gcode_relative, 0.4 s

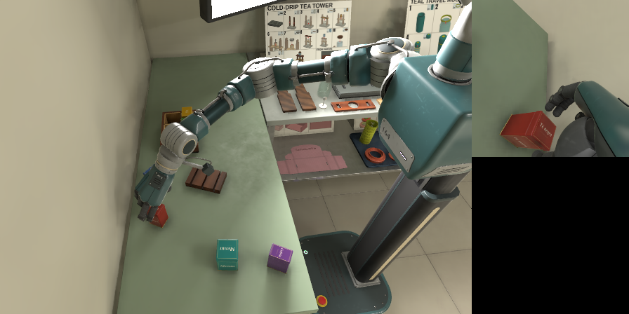R 708 -51 81, 31 -17 -94, 49 87 0, 57, tips 15 11 124, 24 83 125, 6 83 125, -10 40 66, -21 39 60. Base. Camera 544 430 787, -10 -66 -74, -99 15 0

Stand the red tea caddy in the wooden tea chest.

G91 G1 X-0.6 Y0.3 Z-12.5 A0.1 B0.2 C0.1 S35.5
M100 (thumb) 0.0 7.5 0.0
M100 (index) 0.0 -7.9 0.0
M100 (middle) 0.1 -8.2 0.0
